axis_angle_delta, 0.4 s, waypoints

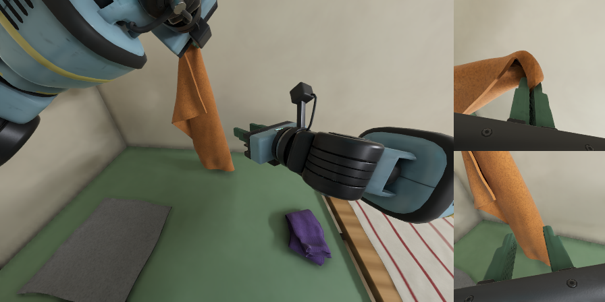R 520 -46 1137, 85 46 -26, 47 -88 -1, 36. L 634 70 1311, 94 -2 -34, 24 -68 69, 3. Base. Head 0 38. Camera 200 0 1323, 79 0 -62, 0 -100 0

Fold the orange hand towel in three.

right position: 0.0 0.0 0.0
left position: -0.1 -0.1 -0.8; gripper: 0.0
base: 0.0 0.0 0.0
